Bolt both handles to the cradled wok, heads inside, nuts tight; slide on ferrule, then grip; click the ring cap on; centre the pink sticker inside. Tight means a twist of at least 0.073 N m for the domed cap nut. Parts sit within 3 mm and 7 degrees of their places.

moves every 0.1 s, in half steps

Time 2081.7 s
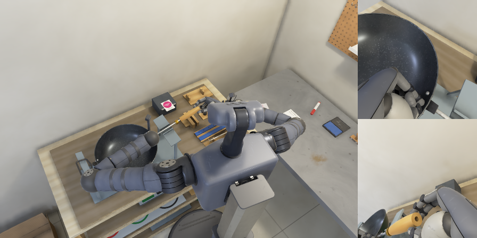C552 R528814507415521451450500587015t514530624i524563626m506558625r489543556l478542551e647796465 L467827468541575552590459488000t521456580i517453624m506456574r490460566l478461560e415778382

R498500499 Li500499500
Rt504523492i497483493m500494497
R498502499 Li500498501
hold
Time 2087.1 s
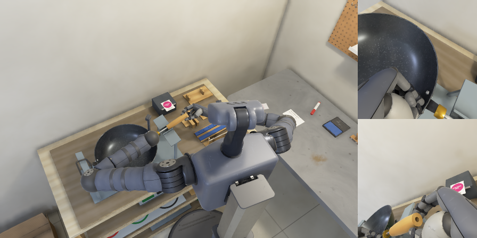C552 R510817497415521451450500587016t512530624i520563625m506559625r489543556l478542551e637798471 L467827468541575552590459488000t521456580i517452625m506456574r490460566l478461560e415778382

R478504486
R474504484
R474504484
R474506484
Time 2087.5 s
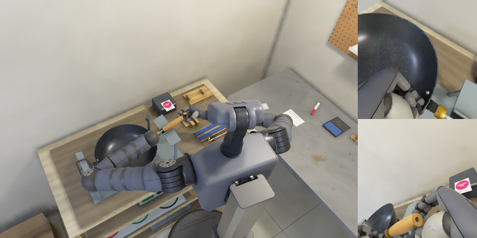C552 R505819494415521451450500587016t512530624i520563625m506559625r489543556l478542551e634799473 L467827468541575552590459488000t521456580i517452625m506456574r490460566l478461560e415778382

R478506486
R483502488
R488502492
R490502493
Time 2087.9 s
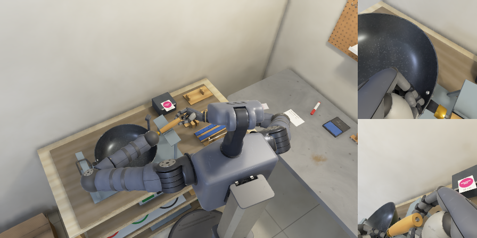C552 R502820492415521451450500587016t512530624i520563625m506559625r489543556l478542551e631799474 L467827468541575552590459488000t521456580i517452625m506456574r490460566l478461560e415778382

R492502494
R494502495
R494502495
R493500497
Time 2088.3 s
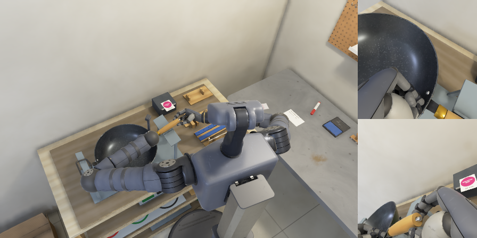C552 R500820491415521451450500587016t512530624i520563625m506559625r489543556l478542551e630799475 L467827468541575552590459488000t521456580i517452625m506456574r490460566l478461560e415778382

R495500498
hold
hold
R499500497t506528489i500479491m499489495
R501502498t502512497i501492498m500495499
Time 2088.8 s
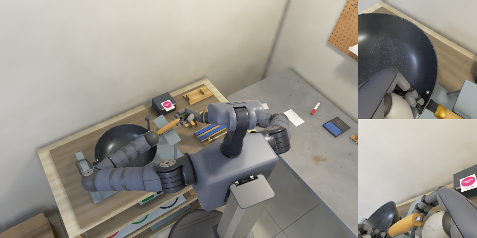C552 R500820491415521451450500587016t512530624i521562625m506559625r489543556l478542551e629799475 L467827468541575552590459488000t521456580i517452625m506456574r490460566l478461560e415778382

Rt500499500i500501500m500501500
Rt500498500i499502500m500502500
Rt500498500i499503500m500504500
Rt500497500i499504500m500504500
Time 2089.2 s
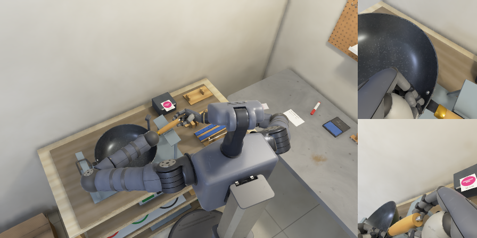C552 R500821491415521451450500587022t512527624i520566625m506562625r489543556l478542551e629799475 L467827468541575552590459488000t521456580i517452625m506456574r490460566l478461560e415778382

Rt501491500i500510500m500512500r500498504l500498503
Rt502493500i502508500r500499504l500499503
Rt502496500i503504500r500498507l501498506
Rl501499503
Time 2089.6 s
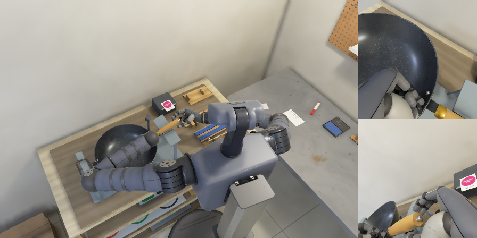C552 R500821491415521451450500587038t514520624i522574626m506573625r490541562l478540555e629799475 L467827468541575552590459488000t521456580i517452625m506456574r490460566l478461560e415778382

Rt501502501i502500500m501500500r500499506l501499505
R506498505t501508499i501497499m500497499r500500503
R514496508t501502500i501498500m500498500r500500502 Li500499500
R527494514t501509498i500495499m500496499r500500499 Li500500499
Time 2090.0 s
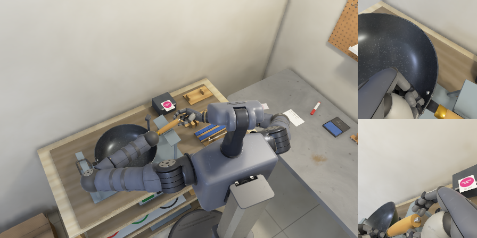C552 R502820492415521451450500587031t515525624i524571625m506571625r490540566l479539559e630799474 L467827468541575552590459488000t521456580i517453624m506456574r490460566l478461560e415778382

R537492519t500497501i500500501m500500501r500500501
R550486525505498498500t500497501e538488489 Li500498501
R555482525512494492500i500502500r500500501
R543480513529486480500m500501500
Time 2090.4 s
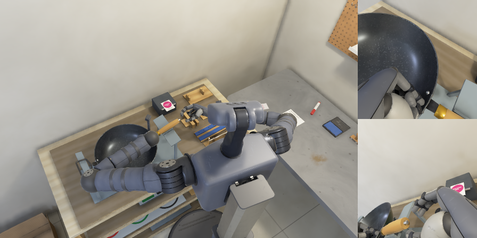C552 R513817497418528450447496585033t515523625i524571625m506571626r490540566l479539559e638796472 L467827468541575552590459488000t521456580i517452625m506456574r490460566l478461560e415778382

R529484500543478469500
R522492505544482465500e507388552
R522500514537490466500e499398541 Li499499500
R522502519534494467500e498418528
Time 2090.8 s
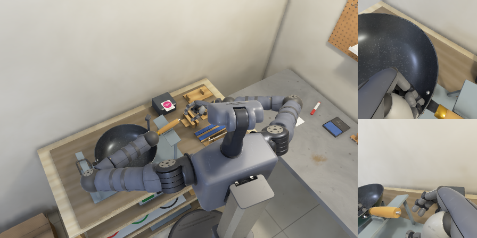C552 R518818499435562456436486575034t515522625i524571625m506572625r490540566l479539559e640774482 L467827468541575552590459488000t521456580i517453624m506456574r490460566l478461560e415778382

R525504531534500469500e499454513
R528506545532506468500e504484502
R528506554531510466500e503498499 Li499497501
R534506575534518463500
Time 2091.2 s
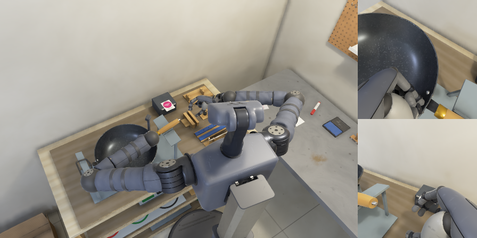C552 R525820510452584476436484575034t515522625i524571625m506572625r490540566l479539559e641768484 L467827468541575552590459488000t521456580i517452625m506456574r490460566l478461560e415778382

R544508601539530458500
R550520617533542456500
R551536620523550458500 L500500500
R553566601509554460500e445518524
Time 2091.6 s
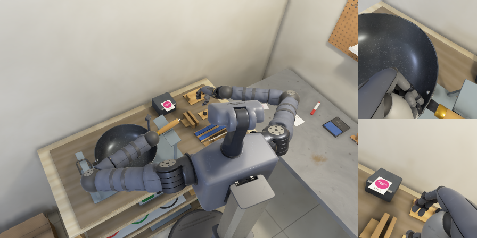C552 R537826536479597506458485589034t515522625i524572625m506572625r490540566l479539559e636770486 L467827468541575552590459488000t521456580i517450625m506456574r490460566l478461560e415778382

R554592575496554461500e437522524 Li500501499
R543598546492542470500e445530515
R526592520492526483500e458536505 Li500501499
R513574506495512491500e474530499
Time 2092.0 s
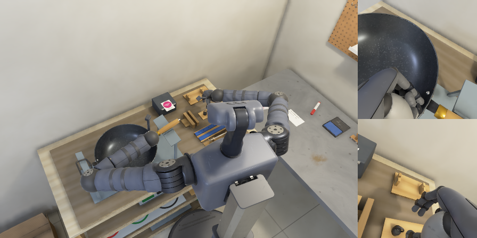C552 R546846544498600504481496598034t515522625i524572625m506572625r490540566l479539559e625776489 L467827468541575552590459488000t521456580i517452624m506456574r490460566l478461560e415778382

R506550501 Li500500501
R500526500
Li500501500
Li500499500
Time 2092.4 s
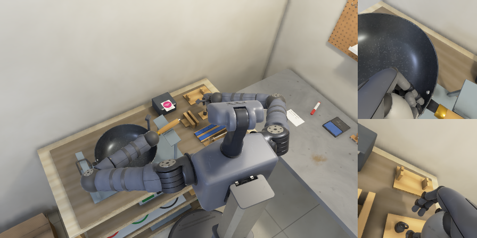C552 R546851544499600504482496598034t515522625i524572625m506572625r490540566l479539559e623779489 L467827468541575552590459488000t521456580i517452625m506456574r490460566l478461560e415778382

Li500501500
Li500499500
R500506500 Li500498501
R500518500 Li500499500
R498532499 Li500499500
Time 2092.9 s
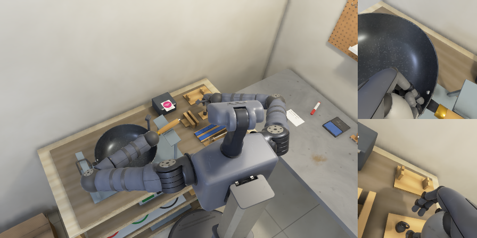C552 R546853544499600504481496598034t515522625i524572625m506572625r490540566l479539559e622780489 L467827468541575552590459488000t521456580i517450625m506456574r490460566l478461560e415778382

R498540499500502500500 Li500502499
R498540499
R499532502500502500500
R500526500 Li500501500
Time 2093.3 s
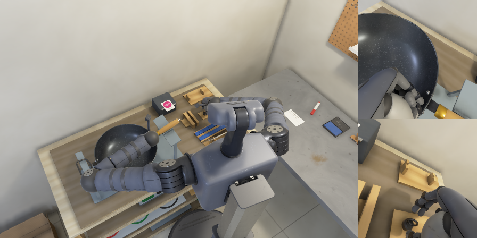C552 R546861544499600503483497598034t515522625i524572625m506572625r490540566l479539559e620784488 L467827468541575552590459488000t521456580i517451624m506456574r490460566l478461560e415778382

R500520500 Li499496502
R500516500 Li499497501
R502514501 Li500501500
R500510500 Li501503499
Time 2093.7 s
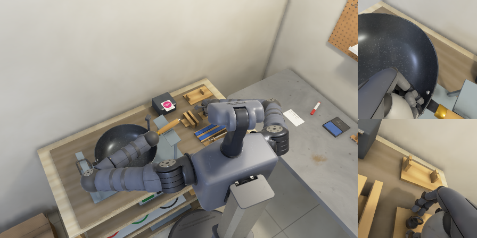C552 R546865544499600503483497598034t515522625i524572625m506572625r490540566l479539559e619786487 L467827468541575552590459488000t521456580i517450625m506456574r490460566l478461560e415778382

R500506500
hold
Re498494504 Li500502499
R500500500
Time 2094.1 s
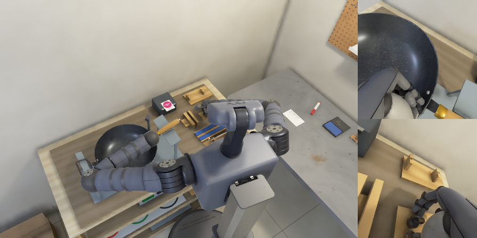C552 R546866544499600503483496598034t515522625i524572625m506572625r490540566l479539559e618786487 L467827468541575552590459488000t521456580i518452624m506456574r490460566l478461560e415778382

hold
hold
Li500500501
Rt500506500i500496501m500495500
Li500501500
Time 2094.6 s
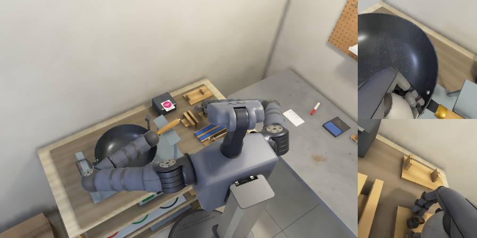C552 R546866545499600503483496598032t515523625i524571625m506571625r490540566l479539559e618786487 L467827468541575552590459488000t521456580i517453624m506456574r490460566l478461560e415778382

Rt500506500i500495500m500495500 Li500499500
Rt500505500i500493500m500495500
Rt500505500i500493500m500495500
Rt500505500i500494500m500495500 Li499498501
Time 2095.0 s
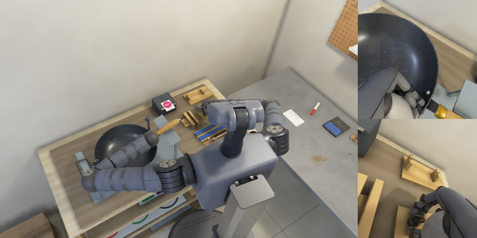C552 R546866544499600503483496598019t515529625i524564626m506564626r490540566l479539559e618786487 L467827468541575552590459488000t521456580i518454624m506456574r490460566l478461560e415778382

Rt500502499i500497499m500499499 Li499497501
Rt501509497i499495498m500497498r500500499
Rt501515495i498492497m500494497r500500497l500500497
Rt502519494i498491497m500492497l501500497
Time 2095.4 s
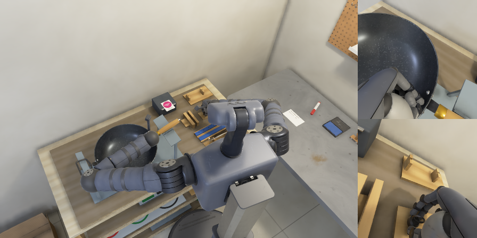C552 R546866545499600503483496598017t515530624i524562626m506563625r490540565l479539559e618786487 L467827468541575552590459488000t521456580i517451625m506456574r490460566l478461560e415778382

Ri498490497r500500497
Rr500500497l501501498
Rl500500498
Rr500500497l500500498
Rl500500498
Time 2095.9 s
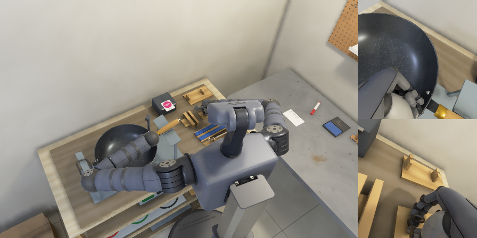C552 R546866545499600503483496598016t515531624i524562626m506562625r490540560l479540554e618786487 L467827468541575552590459488000t521456580i517451625m506456574r490460566l478461560e415778382

R500498500r500501497l500501498
R500492500 Li500501500
R500482500r500501498l500501498
R500462500
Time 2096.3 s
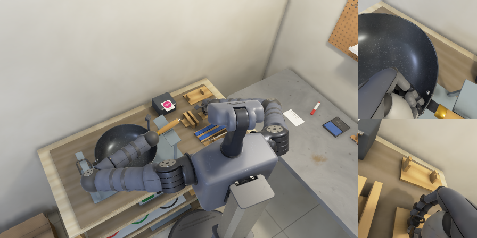C552 R545863544499600503483497598016t515531624i524562626m506562625r490541558l478541552e619785488 L467827468541575552590459488000t521456580i517452625m506456574r490460566l478461560e415778382

R499442497501498503500r500501498
R498428490503492508500
R492428479506486516500e548470495
R485440465511476529500e563480482
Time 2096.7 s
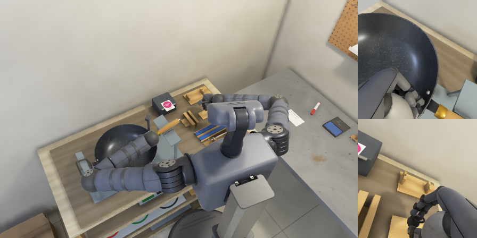C552 R544848542490599507476491597016t515531624i524562626m506562625r490542556l478541551e626779488 L467827468541575552590459488000t521456580i517453624m506456574r490460566l478461560e415778382

R479452453513468539500e570494470
R479460449513464543500
R478460451511464544500
R477462453506464545500
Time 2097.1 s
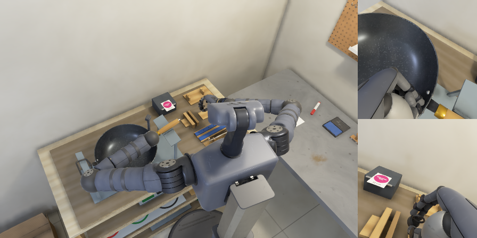C552 R538838531457590509457472586016t515531624i524562626m506562625r490542556l478541551e640779480 L467827468541575552590459488000t521456580i517453624m506456574r490460566l478461560e415778382

R477462453504464546500
R478462455501464547500
R478462455499464546500 Li500499500
R476462456495464546500
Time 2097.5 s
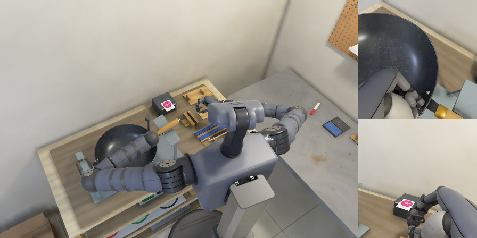C552 R532829520429571493448455573016t515531624i524562626m506562625r490542556l478541551e647783474 L467827468541575552590459488000t521456580i517453624m506456574r490460566l478461560e415778382

R473464457491464544500 Li499498501
R473464457489464543500
R473462457487464544500
R471462456483464543500
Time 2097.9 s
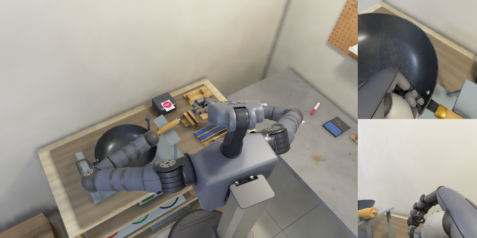C552 R525820510416543467447444563016t515531624i524562626m506562625r490542556l478541551e643788474 L467827468541575552590459488000t521456580i517451625m506456574r490460566l478461560e415778382

R472466459483466538500
R477472468486472531500 Li500501500
R484480477490482522500
R492490488493492510500
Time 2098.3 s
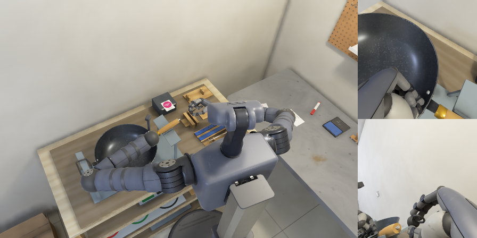C552 R521814503417522449448439559016t515531624i524562626m506562625r490542556l478541551e636793476 L467827468541575552590459488000t521456580i517452625m506456574r490460566l478461560e415778382

hold
hold
hold
R496500498493502497500
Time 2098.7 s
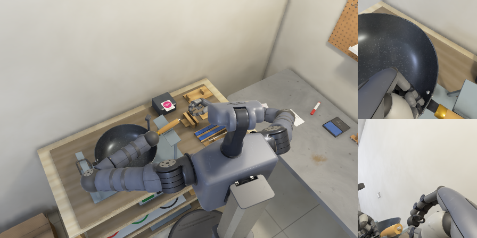C552 R521814503417521449448440560016t515531624i524562626m506562625r490542556l478541551e635793476 L467827468541575552590459488000t521456580i517452624m506456574r490460566l478461560e415778382

R493502497484504491500
R490502493473506486500
R489502491467510481500
R487504490463510479500
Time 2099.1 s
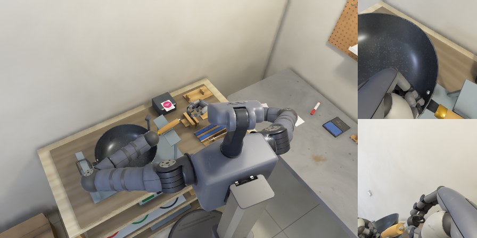C552 R519815501416520449445460574016t515531624i524562626m506562625r490542556l478541551e638791476 L467827468541575552590459488000t521456580i517452624m506456574r490460566l478461560e415778382

R487504490463510479500 Li500499500
R486502492463510479500
R486504492465510480500
R490502493471508482500 Li499497501
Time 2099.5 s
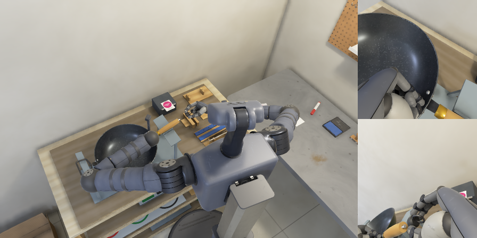C552 R516815499416519450447490585016t515531624i524562626m506562625r490542556l478541551e640786477 L467827468541575552590459488000t521456580i518454624m506456574r490460566l478461560e415778382

R494502495479506488500
R496500498489504495500
hold
hold
hold
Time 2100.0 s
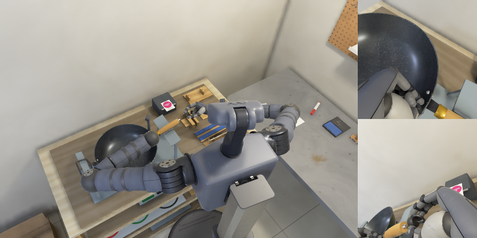C552 R515816499415519450449498586016t515531624i524562626m506562625r490542556l478541551e640785478 L467827468541575552590459488000t521456580i517451625m506456574r490460566l478461560e415778382

R494502495501498498500
R484504491
R483506490499498497500
R483506490500498496500 Li500501500
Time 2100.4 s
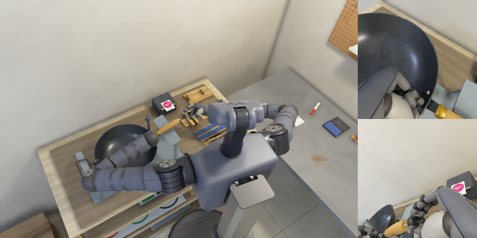C552 R512817497416520449448500585016t515531624i524562626m506562625r490542556l478541551e638785479 L467827468541575552590459488000t521456580i517451625m506456574r490460566l478461560e415778382

R486504492
R490502493
R494502495
R495502496
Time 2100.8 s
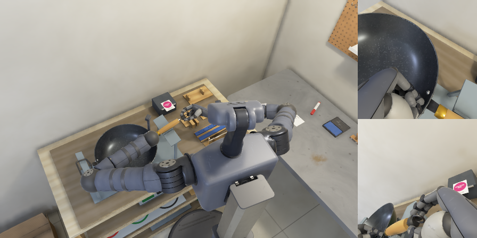C552 R510817496417521449448500585016t515531624i524562626m506562625r490542556l478541551e636786480 L467827468541575552590459488000t521456580i517452625m506456574r490460566l478461560e415778382

R495502498
R495500498 Li500501500
hold
R498500499
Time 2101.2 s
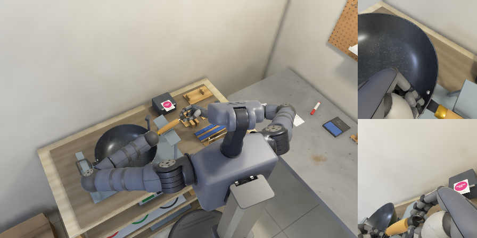C552 R509817495417521449448500585016t515531624i524562626m506562625r490542556l478541551e635787480 L467827468541575552590459488000t521456580i517453624m506456574r490460566l478461560e415778382

R498500499
R498500499
hold
R501502498
R501502498 Li500499500
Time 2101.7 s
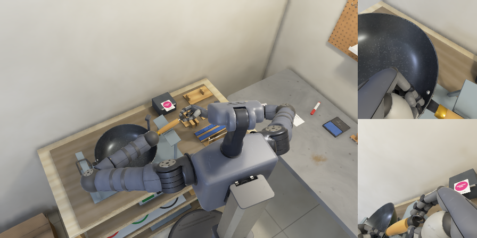C552 R509818495417521449448500585016t515531624i524562626m506562625r490542556l478541551e635787480 L467827468541575552590459488000t521456580i517453624m506456574r490460566l478461560e415778382

R499500497
hold
R498498499t503518495i499490497m499493498r500501499l500501500 Li499498501
R497500501 Li499497501
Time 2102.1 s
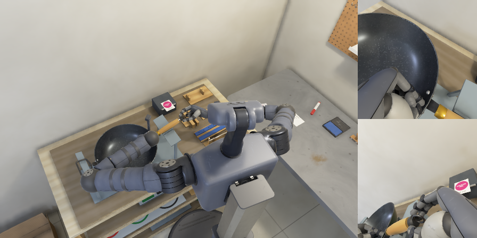C552 R508818495417521449448500585016t515531624i524562626m506562625r490542556l478541551e635787480 L467827468541575552590459488000t521456580i517454624m506456574r490460566l478461560e415778382

hold
R500502500 Li499497501
hold
R499500497
hold
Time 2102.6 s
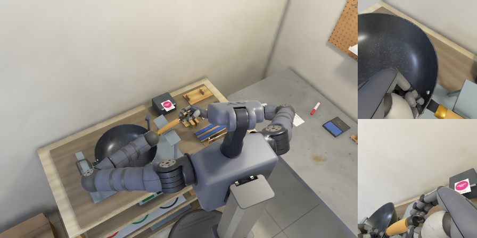C552 R508818495417521449448500585016t515531625i525562626m506562625r490543556l478542551e635788480 L467827468541575552590459488000t521456580i517450625m506456574r490460566l478461560e415778382

Li500501500
R498498499
R498500499 Li500501500
Li500501500
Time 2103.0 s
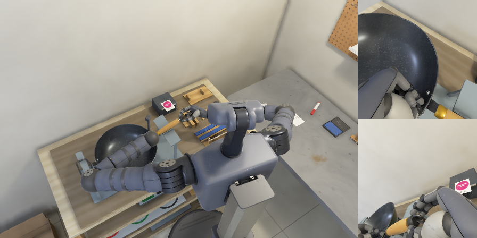C552 R508818495417521449448500585016t515531625i525562626m506562625r490543556l478542551e635788480 L467827468541575552590459488000t521456580i517451625m506456574r490460566l478461560e415778382

R499500497
Li500501500
R498500499 Li500501500
hold
Li500501500
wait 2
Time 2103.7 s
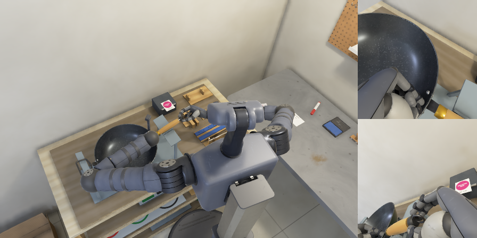C552 R507818495417521449448500585016t515531625i525562626m506562625r490543556l478542551e634788480 L467827468541575552590459488000t521456580i517453624m506456574r490460566l478461560e415778382

R499500497
R497500497
R495500496
R495500496
